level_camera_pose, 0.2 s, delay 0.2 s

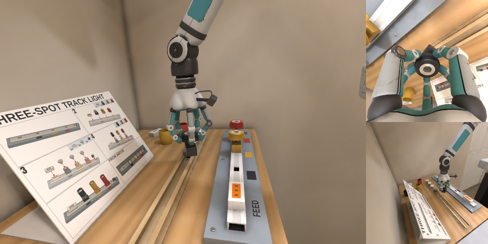R 5 199 590, 0 100 0, -98 0 22, 50, tips 0 -33 146, 32 -10 146, 20 27 146, -20 26 146, -31 -10 146. Base. Camera 318, -2 25 97, 100 8 0
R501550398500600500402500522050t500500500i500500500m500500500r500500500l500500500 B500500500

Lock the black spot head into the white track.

R508547394500600500400500492036t500524488i467511481m481474482r521474483l529510484
